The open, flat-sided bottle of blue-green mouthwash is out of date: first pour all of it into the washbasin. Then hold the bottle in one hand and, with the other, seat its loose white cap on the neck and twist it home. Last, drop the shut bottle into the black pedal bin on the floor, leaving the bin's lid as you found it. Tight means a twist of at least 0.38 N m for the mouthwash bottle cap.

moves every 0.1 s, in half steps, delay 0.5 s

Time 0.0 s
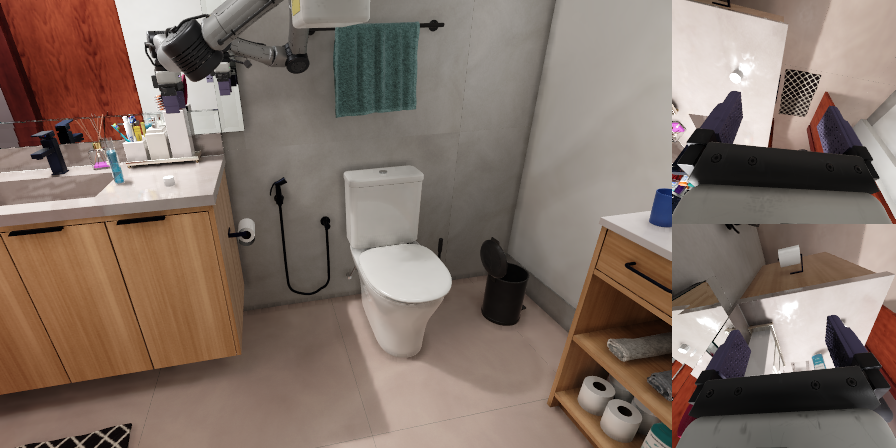C526 R391542636500600500519500402094e458513679 L376544546500600500519500402094e420502478

hold
R496504494500498502500
R485516475497490510500
R465534444495476522500e494532466
R447548409492462534500e489550445
R436548378494452544500e484556431
R437534364497448550500e480554427
R447516371500452546500e482544431
R463506398500462536500e487530447
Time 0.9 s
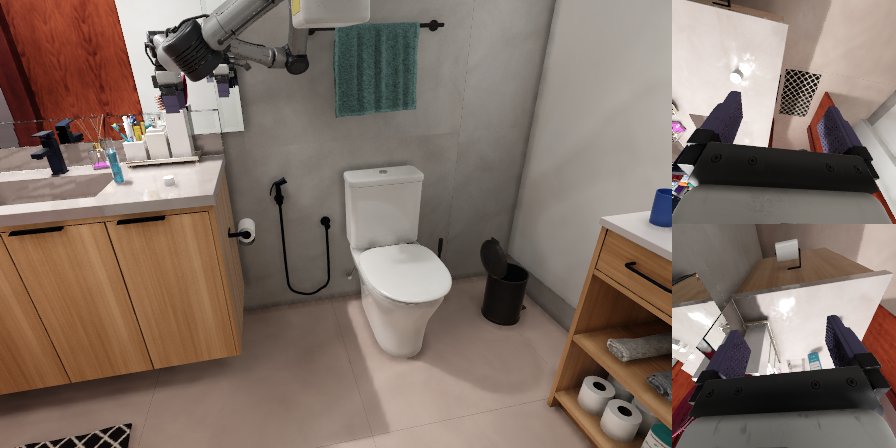C526 R387546630492600498528500404094e457516675 L376544546500600500519500402094e420502478

R481500443499478522500e494514472
R493498480
R498500498500498502500
R500500500
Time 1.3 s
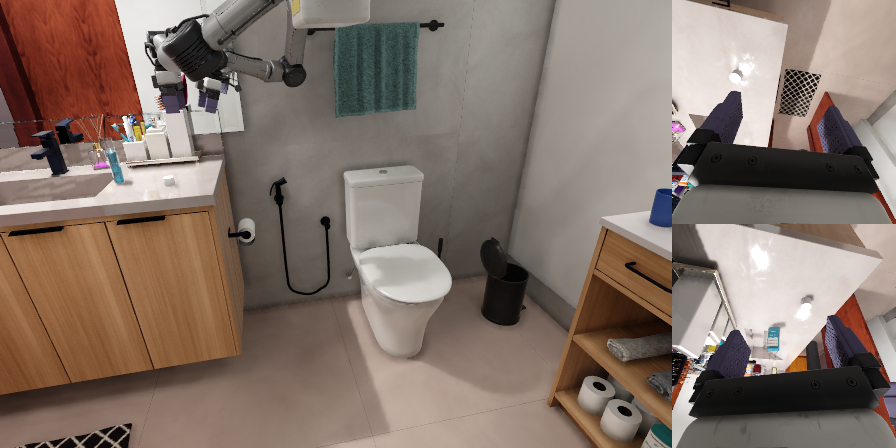C526 R374554603463592487558512420094e453527660 L376544546500600500519500402094e420502478

hold
R498500498500498502466 L500504494498500502500
R495500490504492508500 L497512482492502506500
R489498479507484518500 L494526462483506509500
